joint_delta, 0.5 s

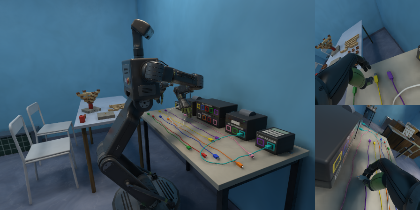R joints 75 -8 -106 77 -101 115 16, 387 2 50, 15 -10 -98, -24 -97 6, 6, tips 14 36 124, 25 57 126, 7 57 125, -10 43 56, -22 42 51. L joints 99 61 -131 132 -118 105 -1, 303 373 95, 8 10 -99, 21 -98 -8, 24, tips 15 -27 124, 23 -66 126, 6 -66 125, -10 -40 66, -21 -40 59. Torso joints 428. Base. Camera -278 -1049 444, 35 91 -24, 93 -37 -5

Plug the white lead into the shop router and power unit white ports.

R481493522426445502428494t503519493i497489496m499491496r500500500l501499501 L508497490500502495503501t500500500i500500500m500500500r500500499l501500499 B500500500
